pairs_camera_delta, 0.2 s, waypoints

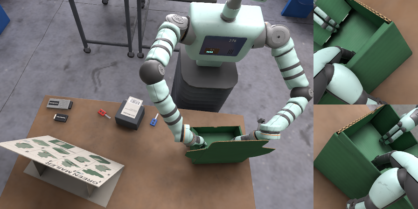R 183 201 1045, -10 52 85, 99 1 11, 56, tips 13 9 105, 18 76 105, 3 78 105. L 410 203 1069, 13 50 85, 99 -11 -9, 65, tips 13 0 105, 17 -79 105, 3 -76 105. Base. Camera 1023, 4 -51 -86

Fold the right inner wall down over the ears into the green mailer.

R: position x=+1 y=+1 z=-1 rotation rx=+0.1 ry=-2.2 rz=+1.3 grip=-12 thumb thumb_x=+0 thumb_y=+7 thumb_z=+0 index index_x=+0 index_y=-7 index_z=+1 middle middle_x=+0 middle_y=-3 middle_z=+0 | L: position x=+2 y=+4 z=+8 rotation rx=-0.1 ry=+0.9 rz=-0.6 grip=+1 thumb thumb_x=+0 thumb_y=+0 thumb_z=+0 index index_x=+0 index_y=+2 index_z=+1 middle middle_x=+0 middle_y=+0 middle_z=+0 | base forward=+1 left=+1 turn_left=+0.0
